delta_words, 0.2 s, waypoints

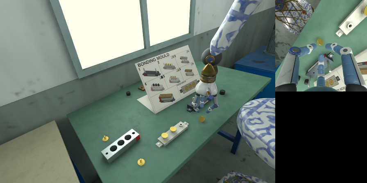R 255 476 561, -5 100 -4, -73 -1 68, 30, tips 0 -23 147, 20 11 147, -20 12 147. Base. Camera 1375, -6 52 85, 99 12 0

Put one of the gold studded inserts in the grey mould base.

R left 1 near 1 tipaway 2 tipright 3 open 1t500500500i501500500m500500500 B500500500
